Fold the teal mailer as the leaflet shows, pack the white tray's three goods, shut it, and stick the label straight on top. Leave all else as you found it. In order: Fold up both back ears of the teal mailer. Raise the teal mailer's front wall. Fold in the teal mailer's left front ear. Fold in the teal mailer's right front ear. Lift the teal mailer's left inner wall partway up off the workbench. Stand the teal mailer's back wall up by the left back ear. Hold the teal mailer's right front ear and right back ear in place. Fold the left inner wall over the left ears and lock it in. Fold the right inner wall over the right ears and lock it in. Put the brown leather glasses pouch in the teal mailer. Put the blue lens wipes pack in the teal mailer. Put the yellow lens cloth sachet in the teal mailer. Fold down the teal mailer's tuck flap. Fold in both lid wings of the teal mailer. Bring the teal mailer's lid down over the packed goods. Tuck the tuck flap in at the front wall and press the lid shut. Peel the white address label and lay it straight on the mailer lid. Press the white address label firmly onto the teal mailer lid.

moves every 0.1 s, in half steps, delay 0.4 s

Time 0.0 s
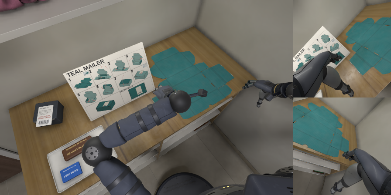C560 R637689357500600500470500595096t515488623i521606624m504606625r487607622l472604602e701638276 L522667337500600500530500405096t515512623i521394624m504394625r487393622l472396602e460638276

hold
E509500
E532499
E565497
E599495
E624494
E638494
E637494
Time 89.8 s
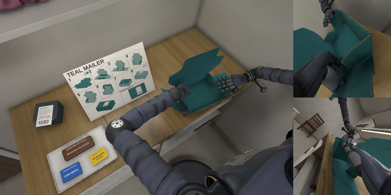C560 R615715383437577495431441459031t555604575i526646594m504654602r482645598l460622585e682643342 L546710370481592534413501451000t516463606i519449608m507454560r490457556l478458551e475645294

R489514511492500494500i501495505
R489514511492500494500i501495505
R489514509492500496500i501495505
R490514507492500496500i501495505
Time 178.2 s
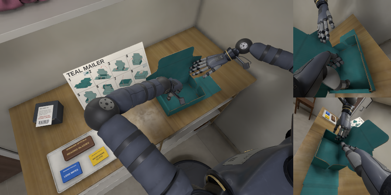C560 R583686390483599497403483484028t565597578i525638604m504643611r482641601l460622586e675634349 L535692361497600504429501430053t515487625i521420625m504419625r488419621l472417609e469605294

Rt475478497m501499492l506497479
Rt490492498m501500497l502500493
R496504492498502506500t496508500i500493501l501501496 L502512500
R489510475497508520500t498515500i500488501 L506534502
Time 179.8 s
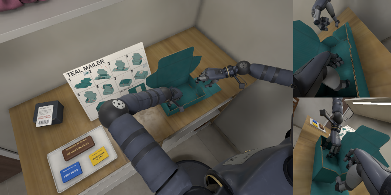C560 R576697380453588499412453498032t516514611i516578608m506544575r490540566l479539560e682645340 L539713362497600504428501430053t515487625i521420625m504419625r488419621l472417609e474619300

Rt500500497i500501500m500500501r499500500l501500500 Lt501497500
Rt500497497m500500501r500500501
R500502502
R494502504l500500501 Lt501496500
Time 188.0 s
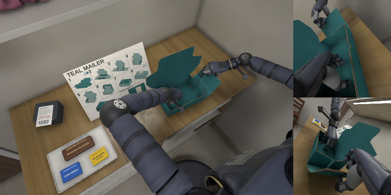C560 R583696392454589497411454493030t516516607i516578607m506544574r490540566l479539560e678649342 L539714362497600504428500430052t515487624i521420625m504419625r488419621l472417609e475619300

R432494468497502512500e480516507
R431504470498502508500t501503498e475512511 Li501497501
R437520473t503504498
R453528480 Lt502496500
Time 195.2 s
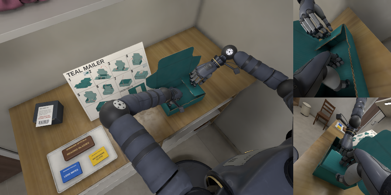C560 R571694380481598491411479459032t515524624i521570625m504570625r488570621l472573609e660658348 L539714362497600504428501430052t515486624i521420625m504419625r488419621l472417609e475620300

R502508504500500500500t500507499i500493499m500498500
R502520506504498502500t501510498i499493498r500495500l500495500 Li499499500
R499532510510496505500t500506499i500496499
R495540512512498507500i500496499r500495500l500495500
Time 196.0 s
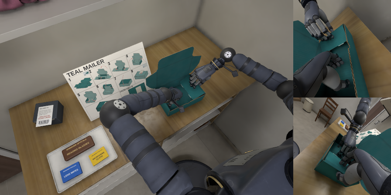C560 R571700381481598496412481456025t516528623i521568625m504570625r488566621l472568609e660659347 L539714362497600504428501430052t514486624i520420625m504419625r488419621l472417609e475619300

R491542516514502499500i500499500m500501500r500501500 Li501499500
R493526512510502499500t500501500i501500500 Lt503498500
R498512506
R500506504
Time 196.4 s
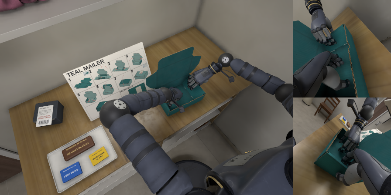C560 R569707384478597506413483454028t515526624i520569625m504569625r488565622l472567609e659663345 L539713362497600504428501430051t514486625i520420626m504419625r488419621l472417609e475619300

Rt500502500i500499500
Rt500507499i500496500m500498500
R502504504500498498500t501516496i499492498m500496499r500499500 Lt502498500
R502504504502498496500t501517496i499491498r500498500 Li500498500
R502502504502498496500t501517496i499491498m500496499l500498500
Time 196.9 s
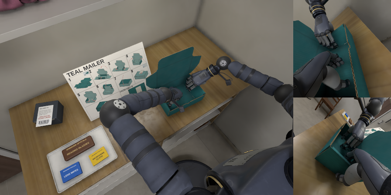C560 R568711385478597512413486454030t516525624i521570625m504570625r488567622l472567609e659663344 L539713362497600504428501430052t515486625i521420626m504419625r488419621l472417609e475619300

R502500504500500496500t501516495i500490498m500496499r500497499 Lt502498499
R504500506t502517495i500489498m500495499
R504500506t502518494i500487497m500494499r500497499l500499500
R506500506t502519494l500499500 Lt502498500
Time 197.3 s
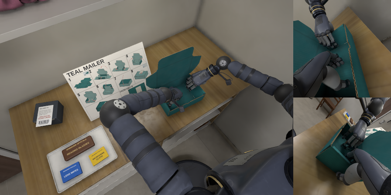C560 R569712386480597513413489453024t516529624i521568625m504568625r488566622l472567609e659663345 L539713362497600504428501430052t515487625i521420625m504419625r488419621l472417609e475619300

R508498506t502520493i500486496m500494498l500498500 Li499498500
Rt502521493i499485496m500493498r500497499
R506498506t502522492 Lt502499501
R504496506t502523491i499484495
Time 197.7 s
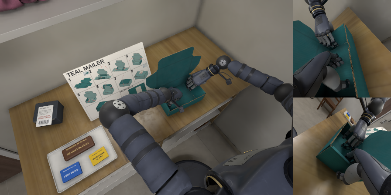C560 R569712386481597513413490452022t516530624i521567625m504567625r488565621l472565609e659663345 L539714362497600505428501430052t515486624i521420625m504419625r488419621l472417609e475620300

Li499500500
Rt502524490i500482494m501492497r501496499 Lt502500501
Lt502501501
Rt502526489i499481494m501491497 Li500500501
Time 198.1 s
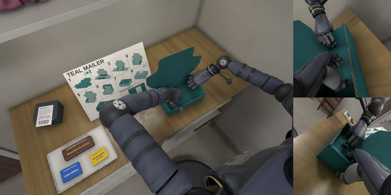C560 R570711386481597513413489452021t516531624i520567625m504567625r487565621l472563609e659663345 L539714362497600504428501430052t515485624i521419625m504419625r488419621l472417609e475620300

Rt502527489i499481494m500491497r500496499l501499500 Li500500501
Rt502528488i499482494
Rt502528487i500482494m500492497r500497499l500498500
Rt503529487i500483494m500492498r500497499l500498500
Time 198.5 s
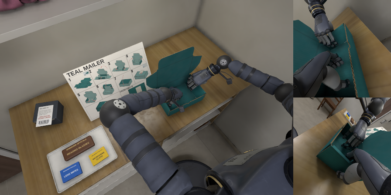C560 R570711386481597513413490452018t516533623i521566625m504565625r488564621l472563609e659663345 L539713362497600504428501430052t515486624i520419625m504419625r488419621l472417609e475619300

Rt503529486i499483494l500498500
R496494500500500502500t503530485i499485494m500494498l500498500 Li501498500
Rt503530484i499484494m500493498r500499500l500497500
R496494500500498502500t504531483i499483493
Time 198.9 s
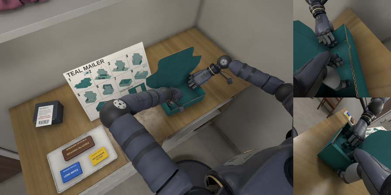C560 R571711387482597513413490453008t516537622i521560624m504561623r488561620l472562609e660662345 L539713363497600505428501430052t515487625i521420626m504419625r488419621l472417609e475619300

Rt504533482i498482493m501492497r500498500l501497499
R494496500498500502500t504534481i498481492m501492497l501497499
Rt505535481m501491497l501497499
Rm500492497r500498500 Li501498500
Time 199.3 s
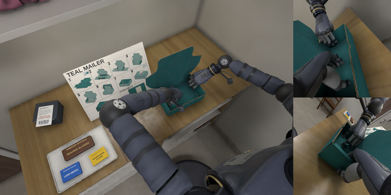C560 R571711387481597513413489453004t516539622i522557624m504558624r488560620l472560610e660662345 L539713363498600505428502430052t516487625i521421625m504419625r488419621l472417609e475620300

Li501497500
R496496500502500500500t505533483i503483493m500493497 Lt501499500
R496498500510500499500t504528487i503486495m500495498
R494500498520502499500t504524489i502488495m500496498l501498500
R496502496524502497500t502521491i500490496m500497498r500499500
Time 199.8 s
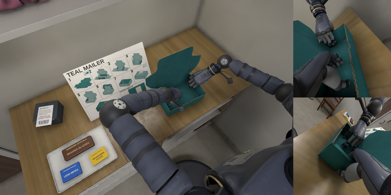C560 R571711387480597512413488452003t514538623i517556624m504557624r488559620l471559609e660663345 L539713363497600505429501430052t516487625i521420625m504419625r488419621l472417609e475620300

R496502496524500497500t502519492i500491497m500497499 Li500498501
R496502496522500501500t501518493i500492497 Lt501500500
R498502496520500505500t501517493m501498499l500498499 Lt501500500
R498502496520500507500t501516494i500493498 Lt501500500
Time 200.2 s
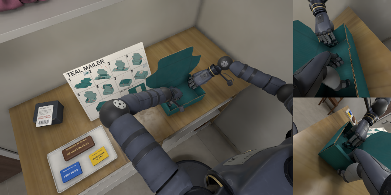C560 R571711387482596522413494452004t515538623i520557624m504557624r488558621l472558609e661662344 L539713363497600504429501430052t516487624i521419625m504419625r488419621l472417609e475619300

R498502496520500507500 Lt500499500
R500502496520500507500i500494498l501500500 Lt500499500
R500504498518500507500m500499500 Lt500500501
R498504498518500507500t500516494 Li501498500
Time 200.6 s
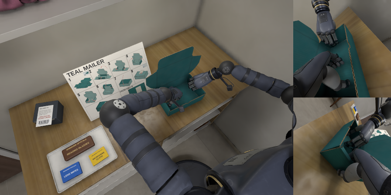C560 R571712387480591537413501451005t516537623i520557624m504558625r488558621l472556609e666663342 L539713363497600504428501430052t515487624i521420626m504419625r488419621l472417609e475620300

R498506498520500507500
R500510498524500509500
R500514496526500509500 Lt501500500
R498516498522500507500
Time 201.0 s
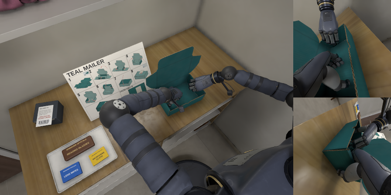C560 R571712387476584549412503452005t516537623i521557625m505558625r488558621l473556609e670663338 L539713362497600504428501430052t515486624i521419626m504419625r488419621l472417609e475620300

R498520498516500505500 Li501500500
R500522498510498503500t499515494
Rt500515495i499493498m500498499 Lt501501500
Li500501500
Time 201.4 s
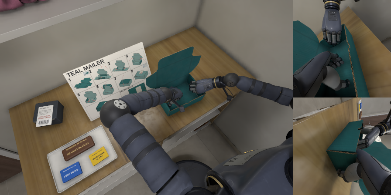C560 R571712386471572563412505453005t516537624i521557625m505558625r488558621l473556609e674665334 L539713362497600504428501430052t515486625i521419626m504419625r488419621l472417609e475619300

hold
R500520498t500519492i500491496m500497498r500499500 L496514498
R500516500504500502500t502531485i499484493m500494497r500498499 L496496498i500501500e490508491
R500512500500500500500t503536480i499481491m500492496r500497499l500499500 L496472498i500502500e483500485
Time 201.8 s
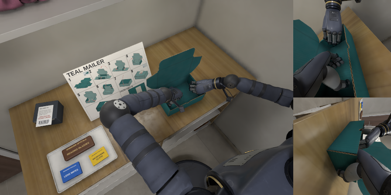C560 R571712387471571564412506454005t517537624i521557625m505557625r488558621l473556609e675665333 L539714362497600504428501430053t515486624i521419625m504419625r488419621l472417609e475620300

R500506502t504536480i499479491m500491496 L498442502e479478483
R500502502i500479490 L500424502e485458485
Rr501497499l500499500 L502418500e487450485
R502502502 L500416500e491446485
L500416500e491448483
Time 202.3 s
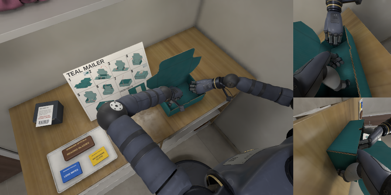C560 R570712386472572563412506454003t516539623i519557625m504557624r487557620l473556609e674665333 L539710362497600504428500430053t515487624i521420625m504419625r488419621l472417609e473620298

L500424500e493456484
R494504494502504500500 L500452500e495478490
R489504487500506500500 Le496496496
R481504483500508500500
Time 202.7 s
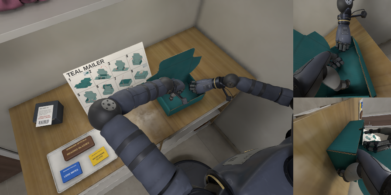C560 R570711387471571564412506453003t517539623i522557625m504557624r488557620l473556609e674665334 L538692362497600504428501430052t515487624i521420625m504419625r488419621l472417609e470610295

R477504483502510500500l500498499
R477502483502510502500
R483502485502510502500
R490502491
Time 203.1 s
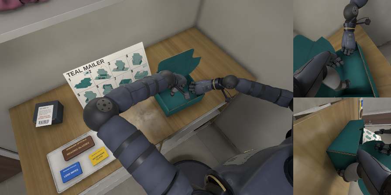C560 R569712385473572565410506456003t517538623i522557625m504557624r488557621l473556609e674666333 L539683362497600504428501430052t515487624i521420625m504419625r488419621l472417609e469604293

hold
hold
Li500499500
Lt499502501i500496501m501499501r500501500
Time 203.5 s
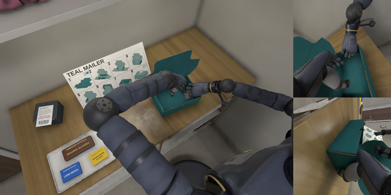C560 R565712382478571567408506462003t517538623i522557625m504557624r488557621l473555609e671671331 L539683362497600504428501430052t515487624i521420625m504419625r488419621l472417609e469604293

Lt499510501i501488501m501492501r500513496l501507500
Lt500519500i502480500m502483501r501531480l504526493
Lt500521498i502480498m502478500r502539456l506541474
Rt504536479l501499500 Lt500516497i501488498m502482499r502526452l505536455
Li501493498r501509466l502517461
Lr501500485l501502476
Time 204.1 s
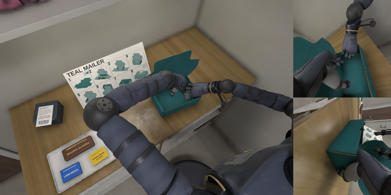C560 R565712382478571567408506462003t517538623i522556625m504557624r488557621l473555609e670672330 L539683362497600504428501430064t515493625i522412627m504415626r488427619l473421609e469604293

Ll500499492
Ll501500496
Ll500500498
hold
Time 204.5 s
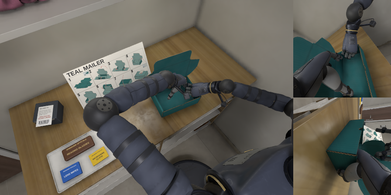C560 R565712382478571567408506462003t517539623i522557625m504557624r488557621l473556609e670672330 L539683362497600504428501430096t515511623i523395624m507395625r490459569l478462566e469604293

Ri497478490
Le488528493
L502500500e481560489
Re502498502 Le479576487
Re504494500 L498500500e485578485
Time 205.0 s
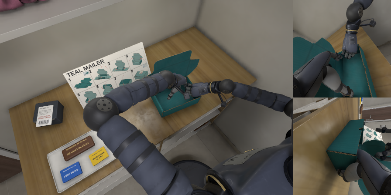C560 R565712382478571567407506462003t517539623i522557625m504557624r488557621l473556609e670672330 L539683362497600504428501430096t515512623i524394624m507394625r490459566l478461560e469604293

Le489576485
Le497576488
Le503578488
Le507574488
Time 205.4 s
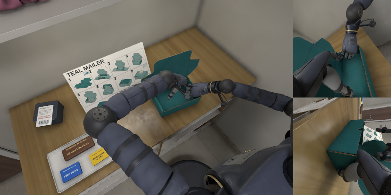C560 R565711382478571567408506462003t517539623i521557625m504557624r488557621l473555609e670672331 L539683362497600504428501430096t515512623i524394624m507394625r490459566l478461560e466615291

Le513572491
Le519574491
Le524574491
Le528572492
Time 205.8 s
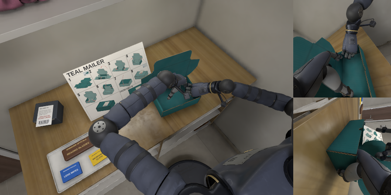C560 R565712382478571567407506463003t517539623i521557625m504557624r488557621l473555609e670671331 L539683362497600504428501430096t515512623i524394624m507394625r490459566l478461560e465632289

Le534572492
Le542570492
Le548566495
Le544556496
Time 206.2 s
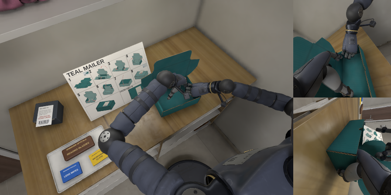C560 R565712382478571567407506463003t517539623i521557625m504557624r488557621l473555609e670671331 L539683362497600504428501430096t515512623i524394624m507394625r490459566l478461560e469648286

hold
hold
hold
Rt504536480i498477489m501492497
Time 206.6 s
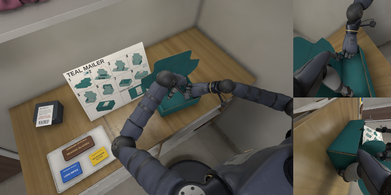C560 R565712382478571567407506463003t517539623i521557625m504557624r488557621l473555609e670671331 L539683362497600504428501430096t515512623i524394624m507394625r490459566l478461560e478663285

hold
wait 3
Rt503535481i498478489m500493497 L494500498500498500500t500498501i500502501m500501500
R500500500t501518493i499489496m500497499r500499500 L461502480500488500500t500489502i500509501m500509500
R500498500t500499500i499500500m500501500r500501500l500501500 L424504460500478498500m500512500
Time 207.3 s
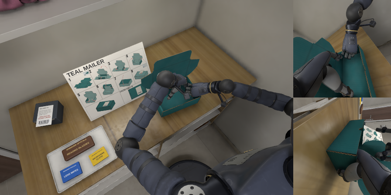C560 R565712382478571567407506463003t517538623i521557625m505557625r488557621l473555609e670671331 L539683362497600504428501430096t515512623i524394624m507394625r490459566l478461560e481666285

R498494500t500498500i500502500m500502500r500502500l500502500 L404504451500472498500t500492501m500511500
R498492500t500498500i500503500m500503500r500503500l500503500 L404502451500472498500t500496500i500505500m500505500
R500492500t500498500i500504500m500504500r500504500l500504500 L406502453500472500500t500496500
R502486500t499491500i500509500m500509500r500509500l500511500 L408504453498472500500t501485501i500509501m500506500r500500497l501500498
R500452500t498483500i500516499m500515500r500517501l499515501 L408504451498472500500t500496500i500503500m500503500r500500499l501500500
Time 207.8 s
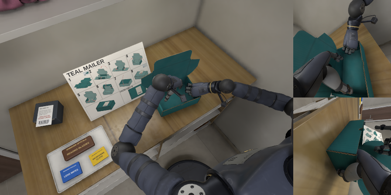C560 R565711382478571566407506463005t517537624i521557625m505557625r488557621l473555609e670671331 L531684358497600504435501424087t515504624i524402625m507401625r490459566l478461560e475667278

R500418500t498477501i500521500m500518501r500522501l500519501 L406504451498472500500t500502500i500499500m499500500
R508408502496502500500t499483500m499516500r500516501l500515500 L404504451500472498500i500497500m500497500r500500501l500500501
R518420503490504501500l500511499 L406504453500470498500i500498500
R526444505480506505500l500507499 L408504453498472500500
